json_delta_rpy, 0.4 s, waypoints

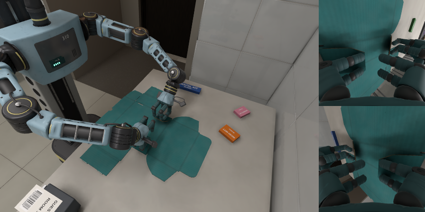R 614 -45 46, 0 70 -71, -1 -71 -70, 24, tips 19 -20 109, 19 21 109, -19 23 111, -19 -19 109. L 614 39 45, -1 -70 -72, -1 -72 70, 24, tips 19 20 109, 19 -21 110, -19 -25 113, -19 20 109. Base. Camera 865 -425 684, -33 61 -72, 86 50 4

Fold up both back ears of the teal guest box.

{"right": {"position": {"x": -0.2, "y": 10.2, "z": -23.9}, "rotation": {"roll": 1.5, "pitch": -0.4, "yaw": -0.5}, "grip": 0.21, "thumb": {"thumb_x": 0.0, "thumb_y": -0.1, "thumb_z": 0.1}, "index": {"index_x": 0.0, "index_y": -0.4, "index_z": -0.2}, "middle": {"middle_x": 0.0, "middle_y": -4.0, "middle_z": -1.8}, "ring": {"ring_x": 0.0, "ring_y": -0.3, "ring_z": 0.1}}, "left": {"position": {"x": -0.2, "y": -10.6, "z": -23.3}, "rotation": {"roll": -2.0, "pitch": -0.2, "yaw": 0.5}, "grip": 0.21, "thumb": {"thumb_x": 0.0, "thumb_y": 0.1, "thumb_z": 0.1}, "index": {"index_x": 0.0, "index_y": 1.2, "index_z": -0.9}, "middle": {"middle_x": 0.0, "middle_y": 3.4, "middle_z": -2.7}, "ring": {"ring_x": 0.0, "ring_y": 0.2, "ring_z": 0.1}}, "base": {"forward": -0.1, "left": -0.2, "turn_left": 0.0}}
